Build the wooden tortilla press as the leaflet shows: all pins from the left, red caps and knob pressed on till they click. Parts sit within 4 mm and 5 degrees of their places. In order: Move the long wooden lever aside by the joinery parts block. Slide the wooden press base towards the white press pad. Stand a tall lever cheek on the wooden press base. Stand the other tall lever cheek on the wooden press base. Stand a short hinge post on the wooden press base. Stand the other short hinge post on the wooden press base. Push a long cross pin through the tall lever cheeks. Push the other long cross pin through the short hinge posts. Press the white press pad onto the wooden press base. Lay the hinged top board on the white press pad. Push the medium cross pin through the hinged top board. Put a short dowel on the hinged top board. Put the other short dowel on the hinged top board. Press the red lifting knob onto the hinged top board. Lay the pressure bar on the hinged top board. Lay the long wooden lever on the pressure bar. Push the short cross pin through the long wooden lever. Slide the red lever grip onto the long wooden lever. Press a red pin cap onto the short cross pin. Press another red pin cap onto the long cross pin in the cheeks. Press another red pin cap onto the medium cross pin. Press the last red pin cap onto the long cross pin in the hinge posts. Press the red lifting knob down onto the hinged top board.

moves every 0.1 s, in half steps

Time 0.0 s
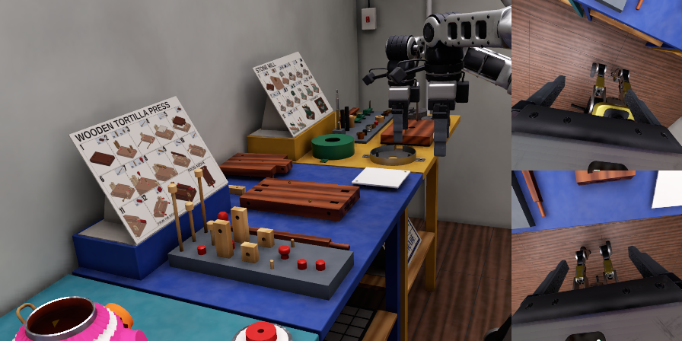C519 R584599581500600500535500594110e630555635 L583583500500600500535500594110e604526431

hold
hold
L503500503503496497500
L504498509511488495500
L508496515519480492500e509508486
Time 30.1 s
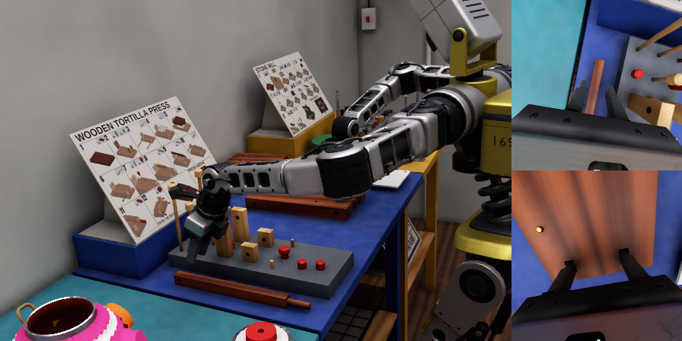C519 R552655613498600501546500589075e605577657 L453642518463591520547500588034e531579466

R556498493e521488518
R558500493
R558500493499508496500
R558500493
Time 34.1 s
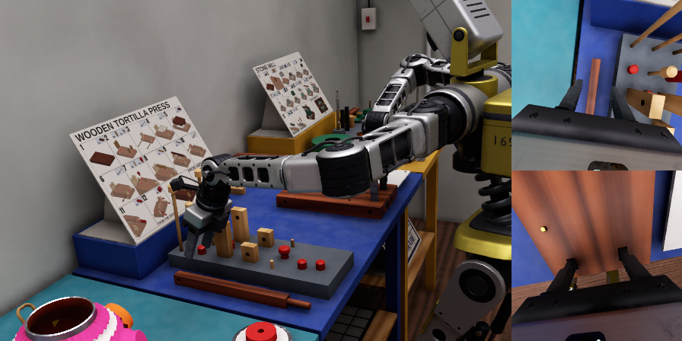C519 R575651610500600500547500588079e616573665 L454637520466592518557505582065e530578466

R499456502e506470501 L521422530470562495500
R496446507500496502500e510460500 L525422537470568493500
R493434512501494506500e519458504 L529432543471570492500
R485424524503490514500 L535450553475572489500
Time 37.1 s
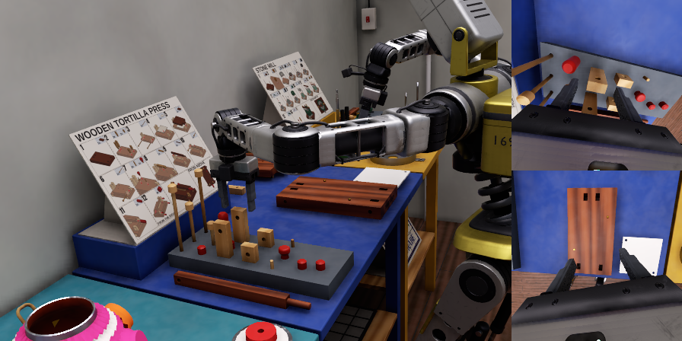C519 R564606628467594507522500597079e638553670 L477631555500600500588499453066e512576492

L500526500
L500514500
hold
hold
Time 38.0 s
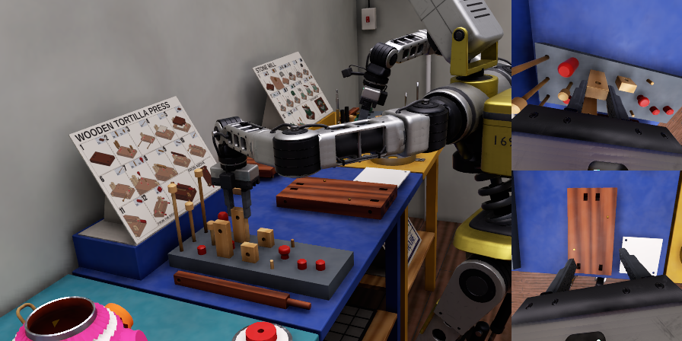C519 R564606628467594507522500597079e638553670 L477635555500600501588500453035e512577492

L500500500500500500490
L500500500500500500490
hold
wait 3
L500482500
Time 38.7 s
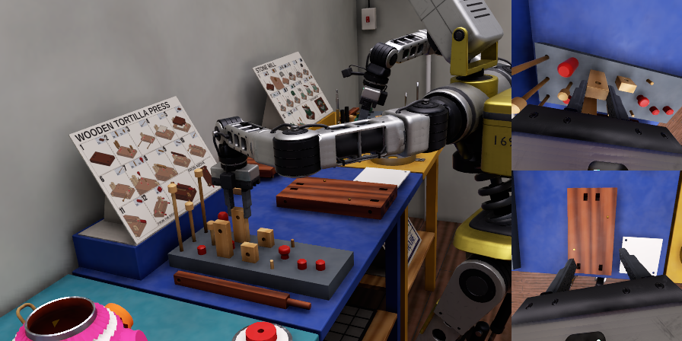C519 R564606628467594507522500597079e638553670 L477635555500600500588500453035e512577491

L500464500
L500456500
L501458504
L512456526
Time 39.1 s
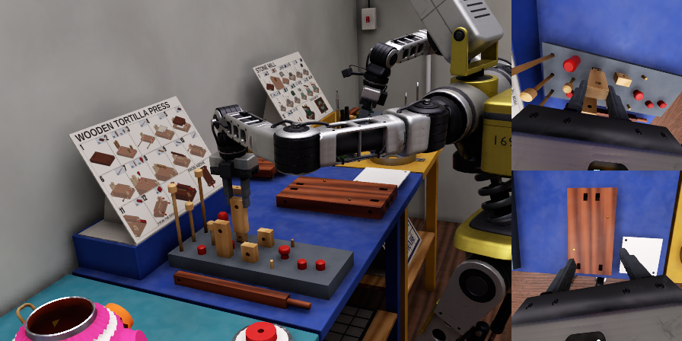C519 R564606628467594507522500597079e638553670 L477627555500600501588500453035e512575492

L525454554e486476538
L538468582
L546486600
L550496609
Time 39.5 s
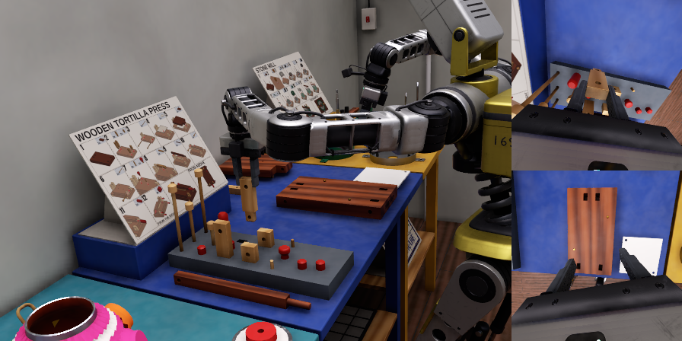C519 R564606628467594507522500597079e638553670 L485620571500600500588500453035e509571503

L551498611
L551498611
L551498611e498488597
L551496611e505486601
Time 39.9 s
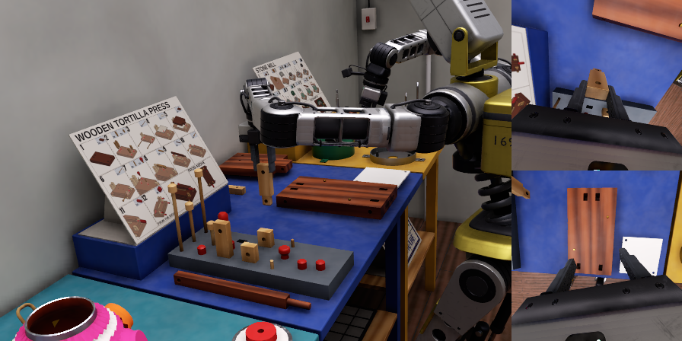C519 R564606628467594507522500597079e638553670 L496619595501600500588500453035e507570524

L551496611e514488602
L551498611
L550498609
L550502609
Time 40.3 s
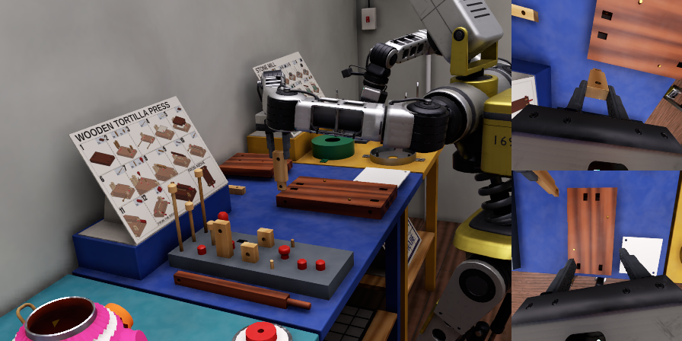C519 R564606628467594507522500597079e638553670 L507619619501600500588499453035e511568547

L549508604
L536522576
L518530543
L506522517
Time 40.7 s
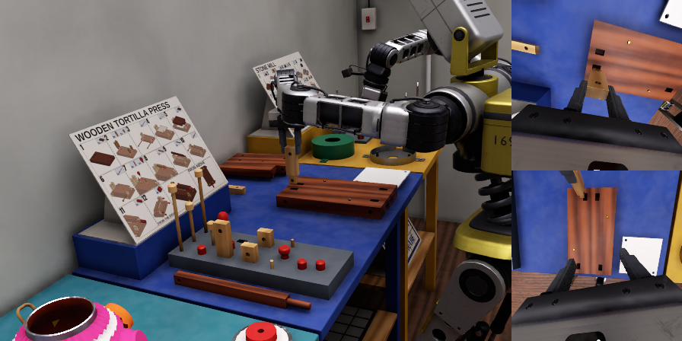C519 R564606628467594507522500597079e638553670 L515623635500600500588500453035e519571563

hold
hold
hold
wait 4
L498502500500498500500
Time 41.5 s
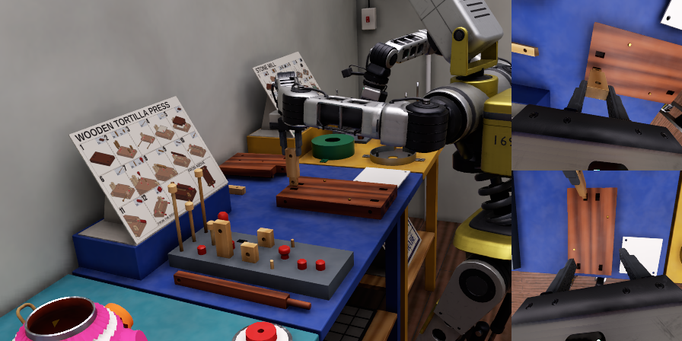C519 R564606628467594507522500597079e638553670 L515624636500600501588500453035e520572564

L498506499
L498510499500498500500
L498512499
L500512500
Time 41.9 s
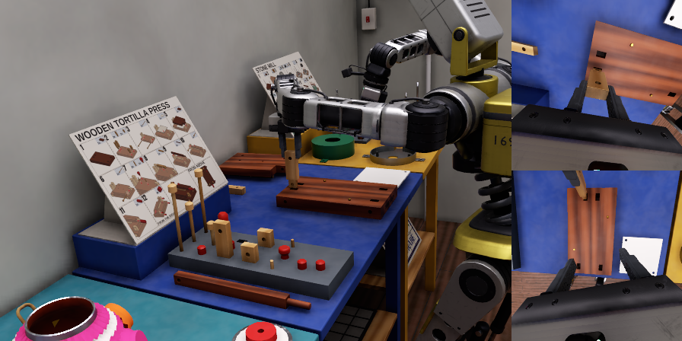C519 R564606628467594507522500597079e638553670 L514626636500600501589500454035e519573564

L500512500
L502512500e500498500
L500512500
L498510500
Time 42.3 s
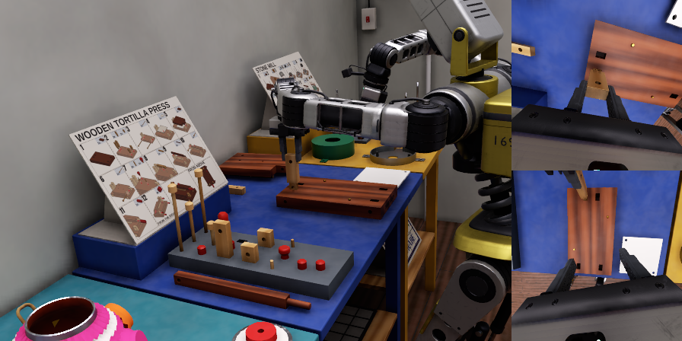C519 R564606628467594507522500597079e638553670 L514628636501600501589500454035e519573563

L500512500
L500512500
L500512500
L498510500
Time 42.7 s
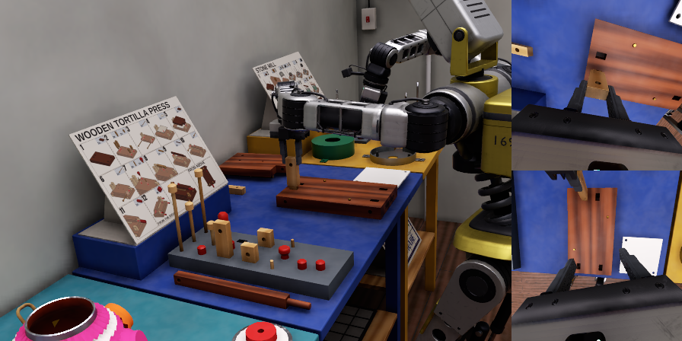C519 R564606628467594507522500597079e638553670 L515631636500600501589500454035e519574564

L498512500
L500512500
L500512500
L500510500
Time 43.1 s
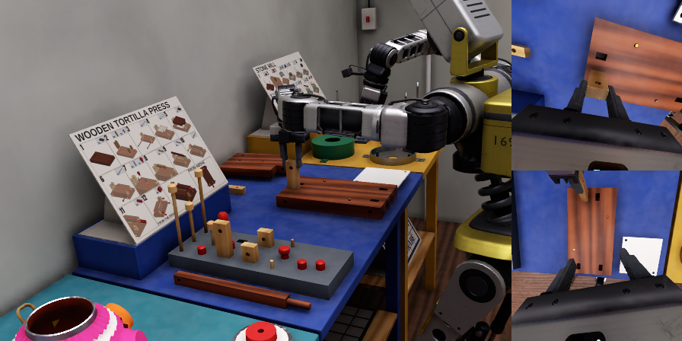C519 R564606628467594507522500597079e638553670 L515633636500600501589500454035e519576564

L498506500
hold
L500502500
hold
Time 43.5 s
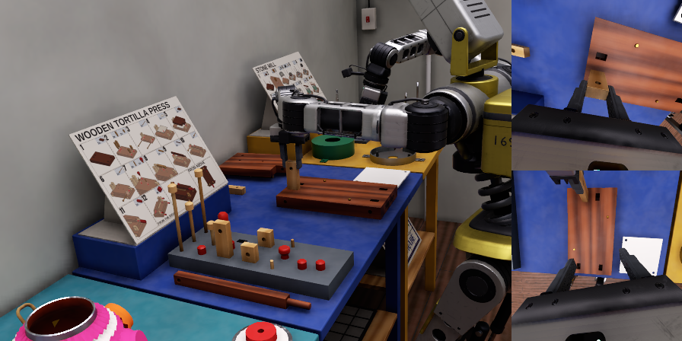C519 R564606628467594507522500597079e638553670 L515634636500600501589500454035e519576564

L500502500500500500513
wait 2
L500500500
L500500500
hold
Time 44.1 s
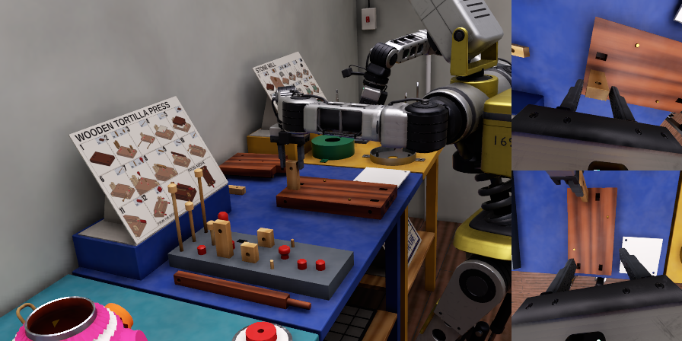C519 R564606628467594507522500597079e638553670 L514634636500600501589500454048e519576564

hold
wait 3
L500470500500500500518
L500442498500498502500
L492436481500482502500
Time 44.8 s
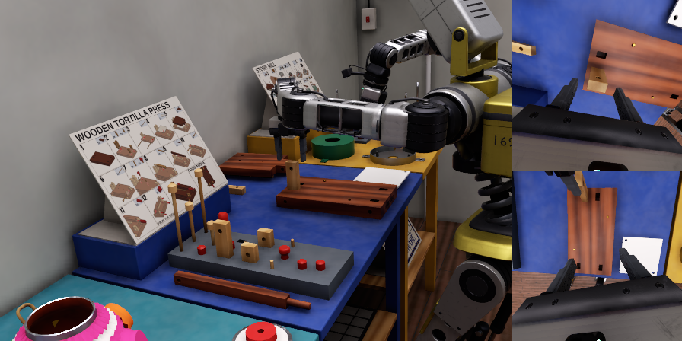C519 R564606628467594507522501597079e638553670 L514626635500600501590501456066e519573563

L480450458498462500500
L468468436500442498500e467478440
L463486422500430498500e464484424
L460494417500424500500e467490419
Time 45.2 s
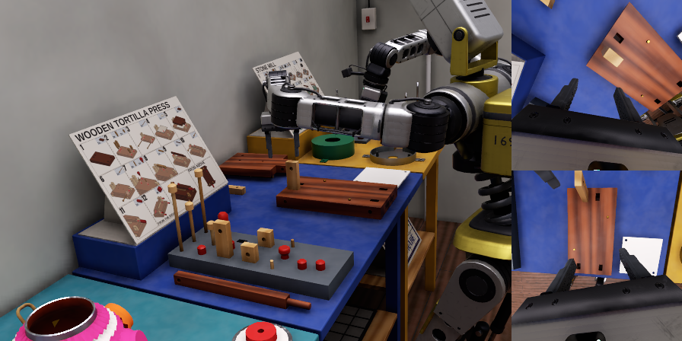C519 R564606628467594507522501598079e638553670 L507620621500600501600500499066e513569551

L460496417500424500500
L459496415500424498500
L459496415500424498500
L462498417498422499500
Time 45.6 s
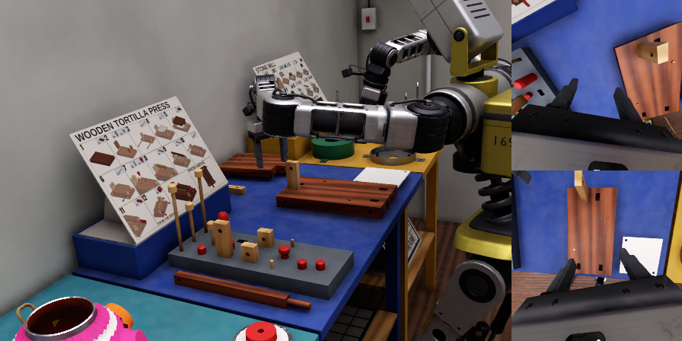C519 R564606628467594507522501598079e638553670 L499620603500600501584500553066e508568533

L462498417498422499500e493496428
L460496417500424500500e498494422
L459496415500424500500e501500426
L459498415500424498500e505502427
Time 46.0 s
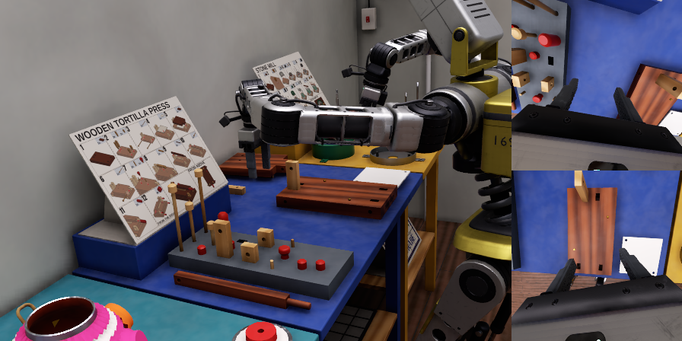C519 R564606628467594507522501597079e638553670 L490619585500600500542500591066e507568516

L460496417500424498500
L460496417498424500500
L460496417498422500500
L460496417500422500500
